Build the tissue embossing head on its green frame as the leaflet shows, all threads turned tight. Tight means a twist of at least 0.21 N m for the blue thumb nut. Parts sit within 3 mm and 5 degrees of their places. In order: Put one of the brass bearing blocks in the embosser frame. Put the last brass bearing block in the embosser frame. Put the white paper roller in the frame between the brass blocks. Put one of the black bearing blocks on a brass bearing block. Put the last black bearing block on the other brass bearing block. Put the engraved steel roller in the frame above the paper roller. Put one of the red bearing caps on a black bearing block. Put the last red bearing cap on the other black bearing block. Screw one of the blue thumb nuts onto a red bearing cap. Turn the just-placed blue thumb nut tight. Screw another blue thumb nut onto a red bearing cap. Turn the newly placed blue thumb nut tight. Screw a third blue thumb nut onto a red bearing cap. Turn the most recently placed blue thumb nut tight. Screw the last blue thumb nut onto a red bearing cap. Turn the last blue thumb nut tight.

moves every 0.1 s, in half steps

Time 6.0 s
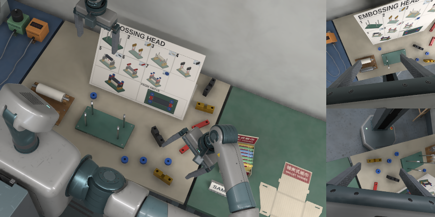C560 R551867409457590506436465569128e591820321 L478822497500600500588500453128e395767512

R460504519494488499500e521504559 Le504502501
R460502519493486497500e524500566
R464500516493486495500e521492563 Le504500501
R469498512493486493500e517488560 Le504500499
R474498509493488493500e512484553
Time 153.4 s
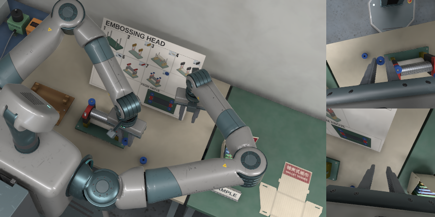C560 R565882459499600500598501482038e597809381 L507878433500600500409500542026e456784493

L486404597500486500500
L484444617500486500500
L487482624500486500500
L489518604500488502500
L493536572
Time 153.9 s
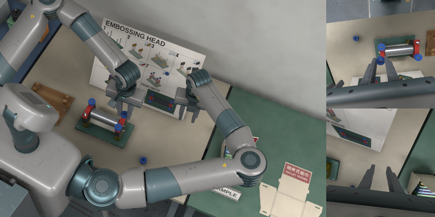C560 R565882459500600500598500482038e597809381 L505871455500600499406500533026e440781504

L495532536502496500500
L497518514
hold
hold
hold
hold
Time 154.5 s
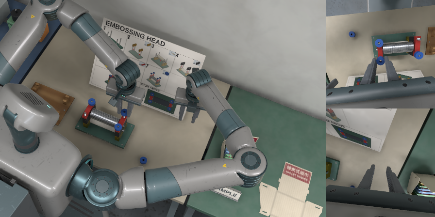C560 R565882459500600500598501482038e597809380 L505875458500600500405500532026e439784506

L498500500500490500500
L498504502500472500500
L498508502500442500500
L496510501500408498500
L496512499500384498500e505472485
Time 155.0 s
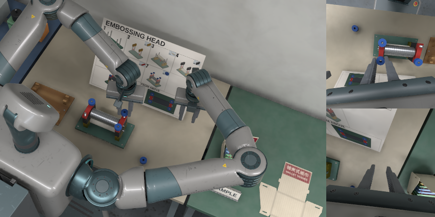C560 R565882459500600500598501482038e597809380 L505876458500600500400500506026e439782505

L496510499500372498500e506466479
L496512499500390500500
L498512500500428500500
L498512500
L498512500
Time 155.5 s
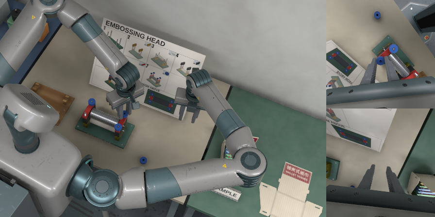C560 R565882459500600500598501482038e597809380 L505879458500600501418500443026e440777502

L498510500500524500500
L498506500500572500500
L498502500500614500500
L498502500500640500500
L498502500500648500500
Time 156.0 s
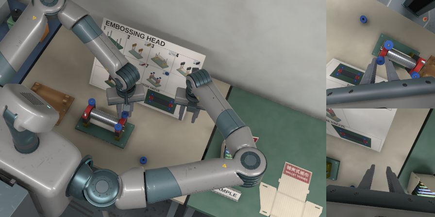C560 R565882459500600500598501482038e597809380 L505880458500600500401500488026e440782504

L498502500500652500500
L498502500500652500500e499540516
L498502500500654500500
L498502500500652500500
L496502499500652500500
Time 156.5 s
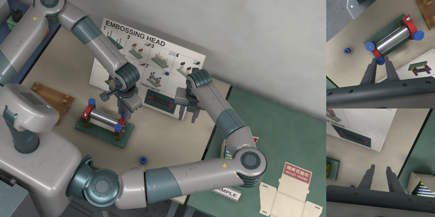C560 R565882459500600500598501482038e597809380 L505880458500600500442500581026e439790508

L496502499500652500500
L496502499500654500500
L496502499500654500500e503530507
L496502499500654500500
L496500499500652500500
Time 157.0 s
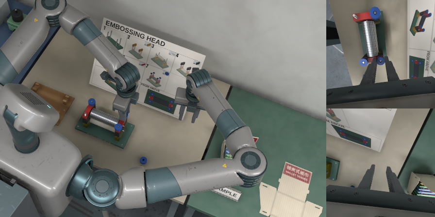C560 R565882459500600500598501482038e597809380 L505880458500600500543500590026e439796510

L496500499500652500500
L496500499500652500500
L496500499500652500500
L496500499500652500500e501524504
L496500499500652498500
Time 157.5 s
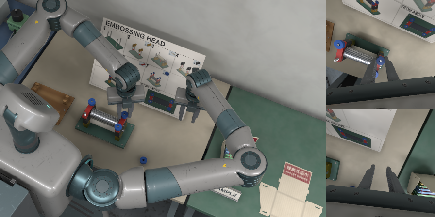C560 R565882459500600500598501482038e597809380 L505880458500600500600500505026e439802511

L496500499500652498500
L496500499500652500500
L498500500500650500500
L498500500500650500500e499518504
L498500500500650500500
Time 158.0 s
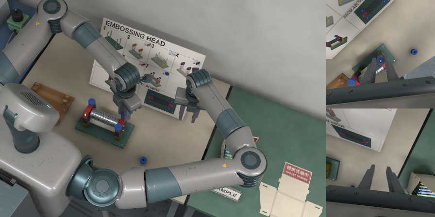C560 R565882459500600500598501482038e597809380 L505880458500600500553500415026e439806511

L498500500500652500500
L498500500500652500500
L498500500500638500500
L498500500500594500500
hold
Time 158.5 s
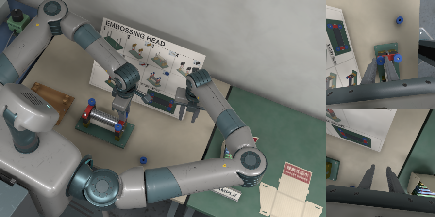C560 R565882459500600500598501482038e597809380 L505880458500600501458500409026e439809512

hold
hold
hold
L498500500500454500512e498496502
L498500500500406500500
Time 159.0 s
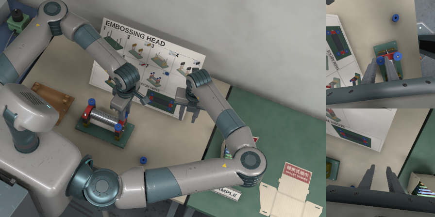C560 R565882459500600500598501482038e597809380 L505880458500600501456500410026e439809512

L498500500500368500500
L496498497498354500500e498482498
L496498497500352498500
L496496499500350498500
L498498500500350500500
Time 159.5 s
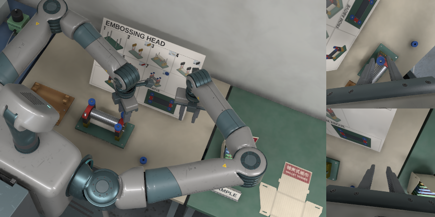C560 R565882459500600500598501482038e597809380 L505880458500600501550501413038e439805511

L498498500498350500500
L498498500500350500500
L498498500500350500500
L496498499500350500500e501480496
L496498499500350498500
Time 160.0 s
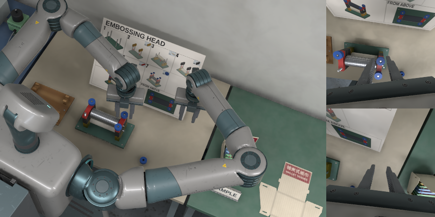C560 R565882459500600500598501482038e597809380 L505880458500600500600500502038e439802511

L498498500500352498500
L498498500500352498500
L498500498500352500500e501478494
L498498498500350500500
L498498498500350500500
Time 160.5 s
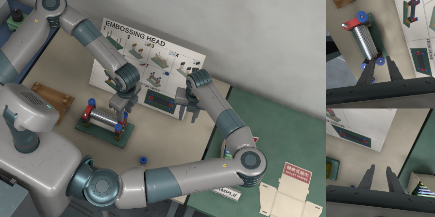C560 R565882459500600500598501482038e597809380 L505880458500600500548500588038e439797510

L496498499500350500500
L498498500500350498500
L496498499500350498500e500470492
L496498499500350498500
L498498500500350500500
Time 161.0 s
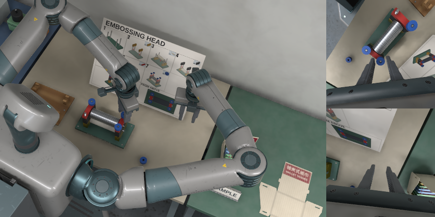C560 R565882459500600500598501482038e597809380 L505880458500600500446500584038e439791508

L498498500500350500500
L498498500500352500500e505466485
L498498500500352500500
L496498497500350500500
L496498499500352500500
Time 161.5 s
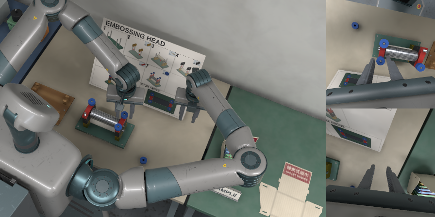C560 R565882459500600500598501482038e597809380 L505880458500600500400500495038e440784505

L498498498500422500500
L498498500500516500462
L498498500500596500500
L496500499500636500500
L498500500500648498500e497538518
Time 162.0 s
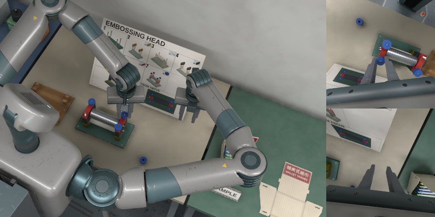C560 R565882459500600500598501482038e597809381 L505880458500600500400500500026e440785505

L498500500500650500500
L498500500500650500500
L498500500500650500500
L498500500500650500500
L498500500500650500500
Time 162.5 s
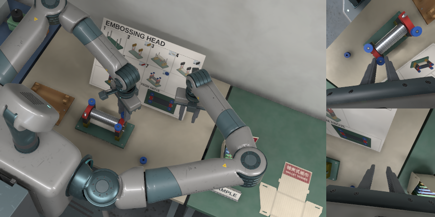C560 R565882459500600500598501482038e597809380 L505880458500600500451500587026e440792508

L498500500500650500500e498532510
L498500500500652500500
L498500500500652500500
L498500500500652500500
L498500500500650500500
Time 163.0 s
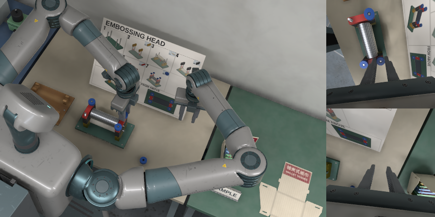C560 R565882459500600500598501482038e597809380 L505880458500600500553500585026e439798510

L498500500500650500500e501522504
L498500500500650500500
L498500500500650500500
L498500500500650500500
L498500500500650500500
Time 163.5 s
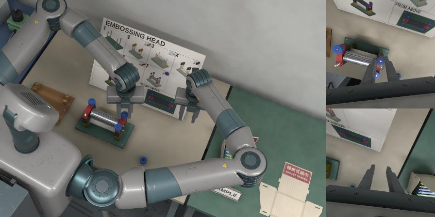C560 R565882459500600500598501482038e597809380 L505880458500600500600500495026e439803511

L498500500502652500500
L498500500502652500500
L498500500502652500500e502518502
L498500500502650500500
L498500500502650500500
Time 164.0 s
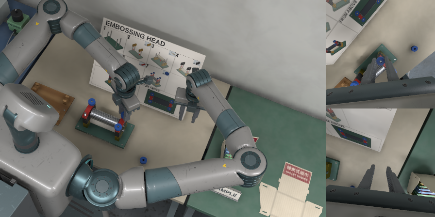C560 R565882459500600500598501482038e597809380 L505880458500600500543500410026e439807512

L498500500502650500500
L498500500502652500500e502510500
L498500500502600498500
L498500500502510498500
L498500500502424498512
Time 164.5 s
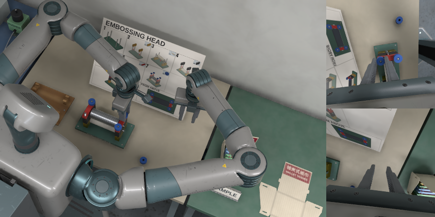C560 R565882459500600500598501482038e597809380 L505880458500600500464500407026e439809512

L498500500500372498500
L496498499500354500500
L496496499500350500500
L496496499500350500500e501478496
L498498500500350500500
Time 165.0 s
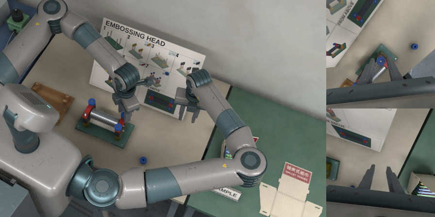C560 R565882459500600500598501482038e597809380 L505881458500600500556500417038e439806512

L498498500500350500500
L498498500500348500500
L498498500500348500500
L496498497500348500500
L496496497500350498500
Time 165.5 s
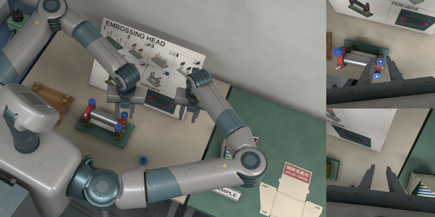C560 R565882459500600500598501482038e597809380 L505881458500600500600500510038e439802511

L496496499500350498500e499476496
L498496500500350498500
L498498500500350500500
L498498500500350500500
L498498500500350500500e501474492
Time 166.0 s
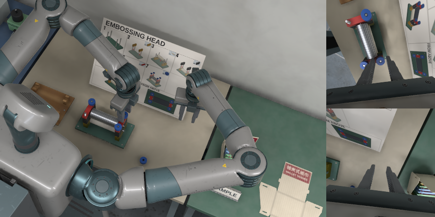C560 R565882459500600500598501482038e597809380 L505880458500600500540500592038e439797510

L496498499500350500500
L498498498500350498500
L496498499500348498500
L496498497500348498500
L496498499500348500500e502468488
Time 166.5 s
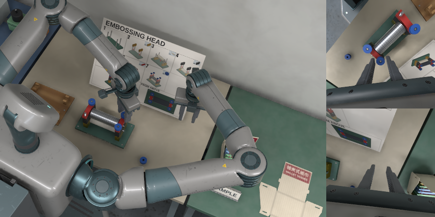C560 R565882459500600500598501482038e597809380 L505880458500600500438500579038e439791508

L498498500500350500500
L498498500500350500500
L498498500500350500500
L498498500500350500500
L498498500500364500500
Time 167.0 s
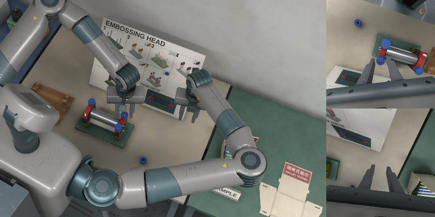C560 R565882459500600500598501482038e597809380 L505880458500600500401500484038e440784505

L498498498500406500500
hold
hold
L496498499500496498500
hold
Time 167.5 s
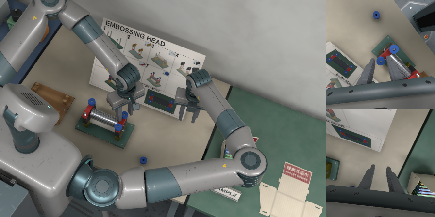C560 R565882459500600500598501482038e597809380 L505880458500600500416500446038e440781503

hold
L498498500500548500462
L498498500500596500500e500526512
L498500500500634500500
L498500500500646500500
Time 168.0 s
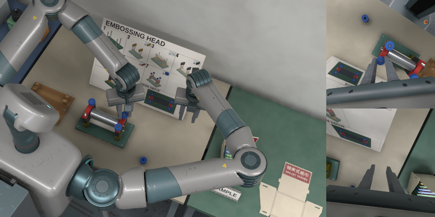C560 R565882459500600500598501482038e597809380 L505880458500600500401500483025e440784505

L498500500500648500500
L498500500500650500500
L498500500500650500500
L496500499500650500500e500532510
L496500499500650500500
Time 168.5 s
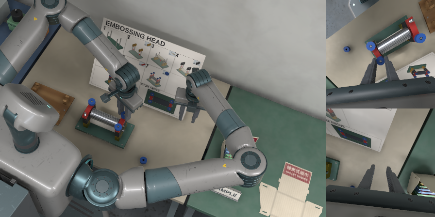C560 R565882459500600500598501482038e597809380 L505880458500600500437500578025e439792508

L496500499500652500500
L496500499502652500500
L496500499502652500500
L498500500500650500500
L498500500500650500500
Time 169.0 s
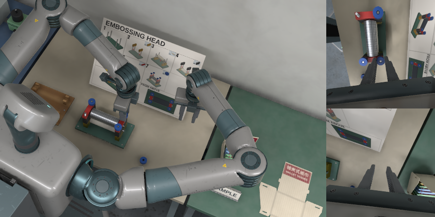C560 R565882459500600500598501482038e597809380 L505880458500600500538500593025e439798510

L498500500500650500500e499526508
L498500500500650500500
L498500500500652500500
L498500500500652500500
L498500500500652500500
